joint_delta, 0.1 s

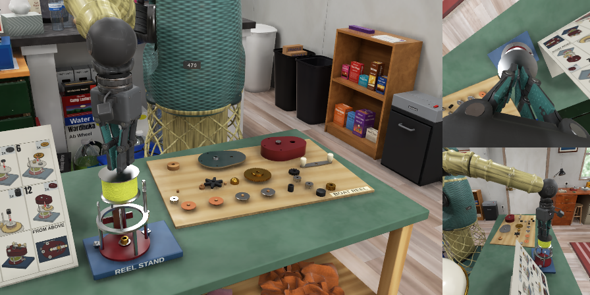R joints 122 13 37 65 -40 -71 50, 939 -120 226, 0 -1 -100, -38 -93 1, 7. Torso joints 550. Camera 1755 49 631, -91 3 -42, 3 100 2

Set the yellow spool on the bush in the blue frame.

R485498489510498528503493
